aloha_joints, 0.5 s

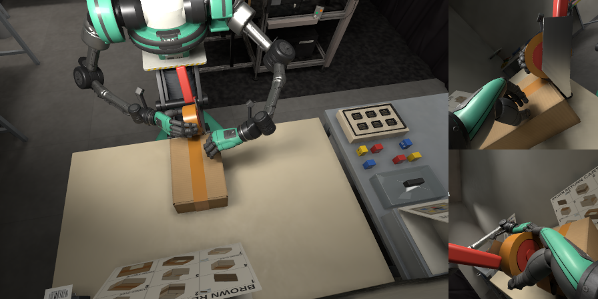R joints 8 36 -34 118 120 -18 -18, 398 40 970, -9 99 -13, 93 13 35, 96, tips 15 -9 123, 21 111 120, 4 111 123, -13 107 122, -28 105 102. L joints 64 44 -59 80 120 -69 -73, 520 104 924, -1 -35 -94, 4 94 -35, 11, tips 14 -34 124, 21 -61 125, 4 -61 126, -12 -61 122, -28 -63 109. Torso joints 259. Base. Camera 988 57 1711, -50 9 -86, 17 98 0
[1.111, 0.762, -1.029, 1.388, 2.086, -1.206, -1.267, 0.12, 0.014, -0.034, 0.124, 0.021, -0.061, 0.125, 0.004, -0.061, 0.126, -0.012, -0.061, 0.122, -0.028, -0.063, 0.109, 0.132, 0.623, -0.586, 2.060, 2.087, -0.313, -0.315, 1.00, 0.015, -0.009, 0.123, 0.021, 0.111, 0.120, 0.004, 0.111, 0.123, -0.013, 0.107, 0.122, -0.028, 0.105, 0.102, 0.259, 0.000, 0.000, 0.000]

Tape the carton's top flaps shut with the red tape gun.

[1.103, 0.761, -1.032, 1.386, 2.085, -1.206, -1.272, 0.24, 0.017, -0.022, 0.126, 0.021, -0.060, 0.125, 0.004, -0.061, 0.126, -0.012, -0.061, 0.122, -0.028, -0.063, 0.109, 0.070, 0.647, -0.561, 2.130, 2.073, -0.300, -0.338, 0.94, 0.007, 0.024, 0.124, 0.020, 0.100, 0.124, 0.006, 0.093, 0.125, -0.009, 0.097, 0.124, -0.028, 0.106, 0.101, 0.259, 0.000, 0.000, 0.000]
